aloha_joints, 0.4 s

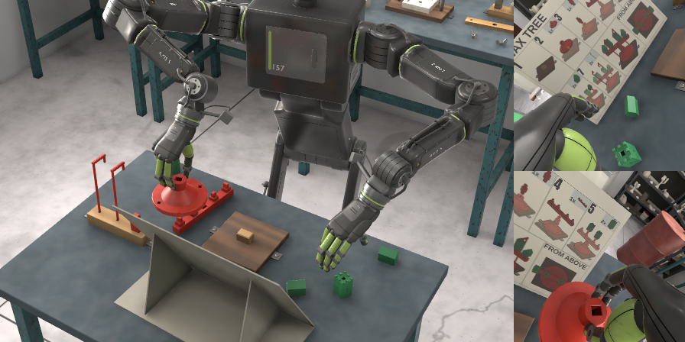R joints 118 32 -121 108 70 -73 102, 526 -153 198, 1 1 -100, 92 -38 0, 30, tips 15 24 124, 24 69 126, 5 67 125, -10 43 56, -22 42 51. L joints 91 56 -98 87 98 -47 -12, 565 259 132, -1 1 -100, -76 65 1, 96, tips 15 12 123, 21 -106 124, 4 -106 125, -13 -107 122, -28 -104 102. Torso joints 468. Base. Camera 1808 512 1327, -74 -27 -61, -34 94 -1
[1.583, 0.973, -1.705, 1.522, 1.707, -0.824, -0.211, 1.00, 0.015, 0.012, 0.123, 0.021, -0.106, 0.124, 0.004, -0.106, 0.125, -0.013, -0.107, 0.122, -0.028, -0.104, 0.102, 2.063, 0.567, -2.104, 1.892, 1.214, -1.270, 1.780, 0.31, 0.015, 0.024, 0.124, 0.024, 0.069, 0.126, 0.005, 0.067, 0.125, -0.010, 0.043, 0.056, -0.022, 0.042, 0.051, 0.468, 0.000, 0.000, 0.000]

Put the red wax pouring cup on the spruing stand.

[1.585, 0.975, -1.704, 1.524, 1.708, -0.825, -0.210, 1.00, 0.015, 0.012, 0.123, 0.021, -0.106, 0.124, 0.004, -0.106, 0.125, -0.013, -0.107, 0.122, -0.028, -0.104, 0.102, 1.958, 0.227, -2.044, 1.788, 1.306, -1.479, 2.195, 0.15, 0.018, 0.050, 0.115, 0.022, 0.055, 0.121, 0.005, 0.055, 0.120, -0.011, 0.043, 0.056, -0.021, 0.042, 0.051, 0.468, 0.000, 0.000, 0.000]
